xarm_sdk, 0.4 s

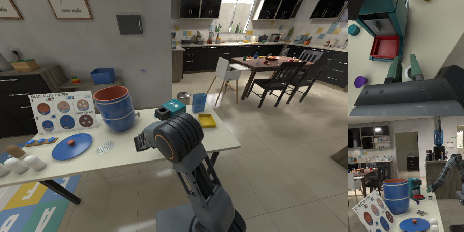R 524 108 100, 55 -61 -57, -74 -67 -1, 22. Base. Camera 24 148 666, 77 -17 -62, -22 -98 0
arm.set_servo_cartesian([523.8, 107.8, 100.3, -178.9, -55.1, -48.9])
arm.set_gripper_position(199)
base.move(0.0, 0.0, 0.0)

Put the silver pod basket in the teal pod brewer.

arm.set_servo_cartesian([508.9, 110.7, 79.9, -179.1, -54.9, -43.1])
arm.set_gripper_position(543)
